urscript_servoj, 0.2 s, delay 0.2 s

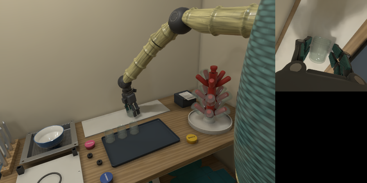R joints 96 10 26 61 -52 -47 -55, 909 -210 42, -1 -15 -99, -100 4 0, 66. Torso joints 819. Camera 72 430 673, 70 -58 -42, -67 -74 -9
servoj([1.6675, 0.1800, 0.4484, 1.0649, -0.8998, -0.8288, -0.9668])
rq_move(106)
set_torso([0.819])

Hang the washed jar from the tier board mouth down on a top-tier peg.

servoj([1.6435, 0.0029, 0.2931, 0.9844, -0.9609, -0.9774, -0.8155])
